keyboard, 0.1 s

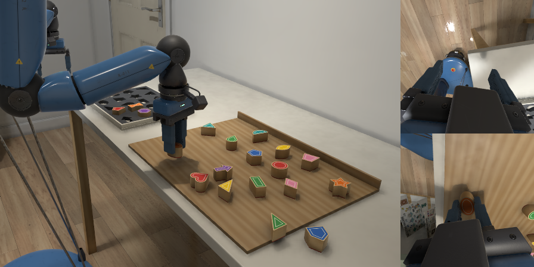R -54 407 845, 1 100 0, 59 -1 81, 29. L -544 394 1436, 0 100 0, 97 0 23, 94. Base. Camera 462, 1 41 91, 100 -2 0

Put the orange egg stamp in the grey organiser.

R> a6 r7 w9 e1 x2
